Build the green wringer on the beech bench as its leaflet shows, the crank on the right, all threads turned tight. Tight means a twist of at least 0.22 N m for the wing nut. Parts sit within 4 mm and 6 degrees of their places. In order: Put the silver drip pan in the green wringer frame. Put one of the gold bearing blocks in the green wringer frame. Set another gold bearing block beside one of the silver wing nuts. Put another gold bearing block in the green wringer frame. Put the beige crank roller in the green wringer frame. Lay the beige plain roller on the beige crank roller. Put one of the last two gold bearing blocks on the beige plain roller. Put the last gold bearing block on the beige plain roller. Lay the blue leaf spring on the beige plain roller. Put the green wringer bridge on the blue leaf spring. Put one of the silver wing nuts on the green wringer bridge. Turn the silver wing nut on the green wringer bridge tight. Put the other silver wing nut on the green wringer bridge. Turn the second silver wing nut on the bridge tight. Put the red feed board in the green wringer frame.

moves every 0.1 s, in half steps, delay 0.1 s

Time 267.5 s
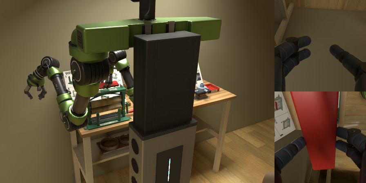C524 R451642598471595510546523414044t500469644i512531647m488531646e522664549 L351651575475594523413488453030t500524646i512477647m488477647e422655519

R547604452521500509500
R528618473520498508500
R511612492517498507500
R501600502513498505500
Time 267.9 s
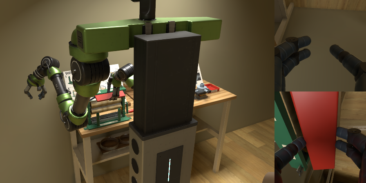C524 R458659590466592521544536418044t500469645i512531647m488531646e547670534 L351651575475594523413488453030t500524646i512477647m488477647e422655519

R497574510508500504500
R494552512
R495532513
R497520510
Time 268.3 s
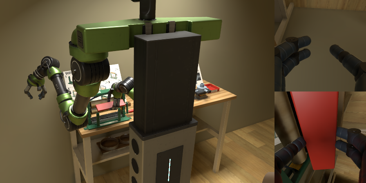C524 R457671592464590525544540420044t500469645i512531647m488531646e554670531 L351651576475594523413488453030t500524646i512477647m488477647e422655519

R499508506
R501502502
hold
hold
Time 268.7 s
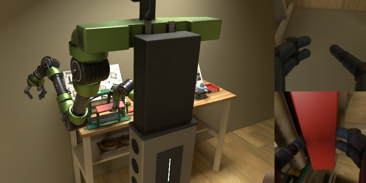C524 R457673593464590525544540419044t500469645i512531647m488531646e554670531 L351651576475594523413488453030t500524646i512477647m488477647e422655519

R498500501497500500500
R494502502493500497500
R492504503493500497500
R495506503
R498508504
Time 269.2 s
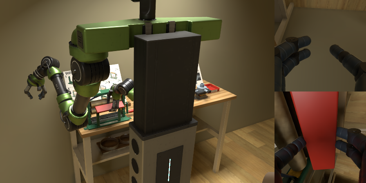C524 R456674594465591523544537418044t500469645i512531647m488531646e552670532 L351651576475594523413488453030t500524646i512477647m488477647e422655519

R500508503
R499508506
R499508506
R498508504
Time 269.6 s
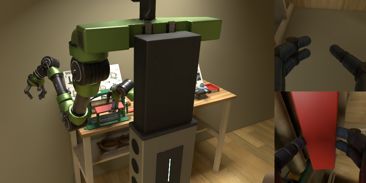C524 R455676594465591522544537418044t500470645i512531647m488531646e552670532 L351651575475594523413488453030t500524646i512477647m488477647e422655519

R500508503
R501506502
hold
hold
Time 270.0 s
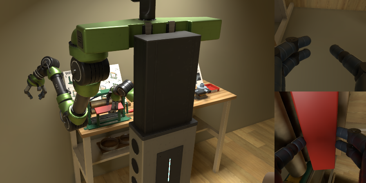C524 R455677595465591522544537418044t500470645i512531647m488531646e552670532 L351651576475594523413488453030t500524646i512477647m488477647e422655519

hold
R502500496t500510498i500490498m500491498
R504500495t500501500i500499500m500499500
R504500495t500499500i500502500m500502500
R504498495t500498500i500503500m500503500
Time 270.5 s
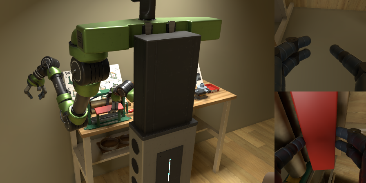C524 R455677595465591522544537418047t500467645i512531647m488532646e552670532 L351651576475594523413488453030t500524646i512477647m488477647e422655519

R506492491t500498500i500504500m500504500
R508484487m500502500
R510478486t500498500
R510478483t500499500
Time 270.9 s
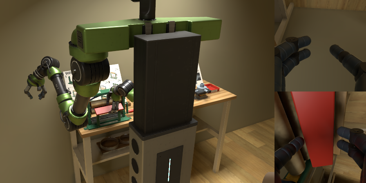C524 R456675593465591522544537418052t500465645i512535647m488534646e553670532 L351651576475594523413488453030t500524646i512477647m488477647e422655519

R514482478t500499500m500501500
R517492471t500499500
R519506467
R517518471
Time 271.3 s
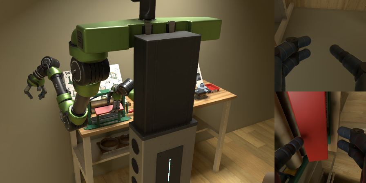C524 R458674589465591522544537418053t500464645i512535647m488535646e555669531 L351651576475594523413488453030t500524646i512477647m488477647e422655519

R511526480
R505528494
R499526506
R494522512
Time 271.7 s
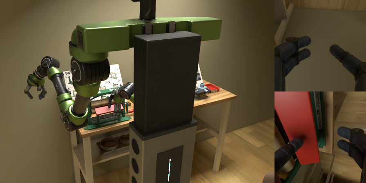C524 R459678587465591522544537418054t500464645i512535647m488535646e559669529 L351651576475594523413488453030t500524646i512477647m488477647e422655519

R494518512
R494514512
hold
hold
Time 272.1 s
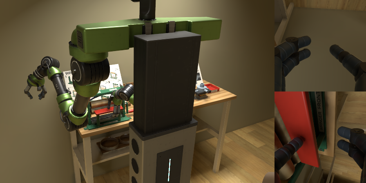C524 R458681590465591522544537418054t500464645i512535647m488535646e558669530 L351651576475594523413488453030t500524646i512477647m488477647e422655519

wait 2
R504492495
R506482491
R510466483
R514452475
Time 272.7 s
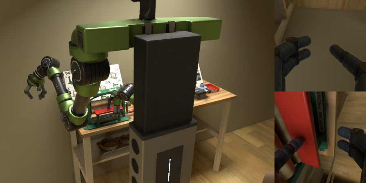C524 R458680589465591522544537418054t500464645i512535647m488535646e558669530 L351651576475594523413488453030t500524646i512477647m488477647e422655519

R519442467
R522440462
R521448461
R519458465
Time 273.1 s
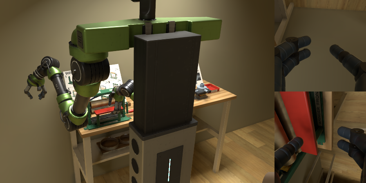C524 R461670584465591523544537418054t500464645i512535647m488535646e558669530 L351651576475594523413488453030t500524646i512477647m488477647e422655519

R513474476
R509486489
hold
hold
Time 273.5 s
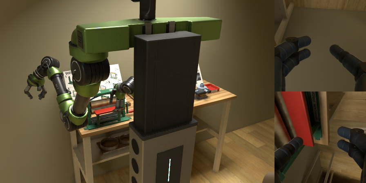C524 R463666580465591522544537418054t500464645i512535647m488535646e559669530 L351651576475594523413488453030t500524646i512477647m488477647e422655519

hold
hold
hold
hold
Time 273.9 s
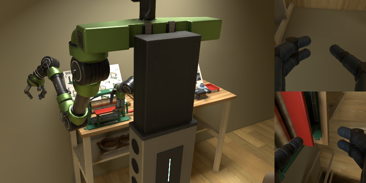C524 R463666580465591522544537418054t500464645i512535647m488535646e559669530 L351651576475594523413488453030t500524646i512477647m488477647e422655519

hold
hold
hold
hold
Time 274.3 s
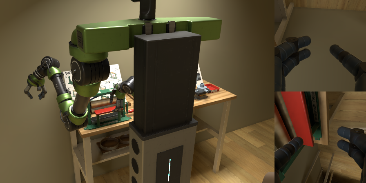C524 R463666580465591522544537418054t500464645i512535647m488535646e559669530 L351651576475594523413488453030t500524646i512477647m488477647e422655519

done
